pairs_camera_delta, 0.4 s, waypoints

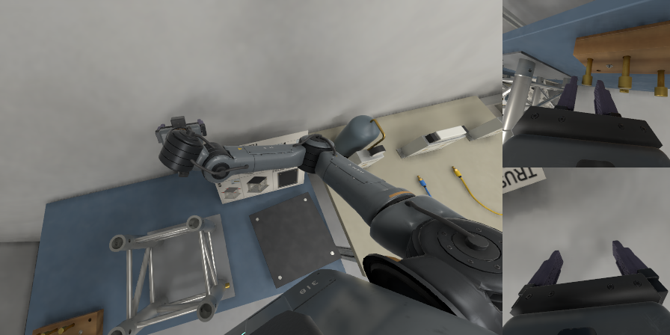R -208 -123 535, -32 -43 84, -94 20 -26, 94. L -601 617 603, 21 -48 85, -96 -25 10, 34. Base. Camera 1613, 0 -36 -93

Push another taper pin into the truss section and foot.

R: position x=+0 y=+0 z=+0 rotation rx=-0.1 ry=+0.6 rz=-0.3 | L: position x=+0 y=+0 z=+1 rotation rx=-0.5 ry=-0.2 rz=-0.1 grip=-23 | base forward=+0 left=+0 turn_left=+0.0
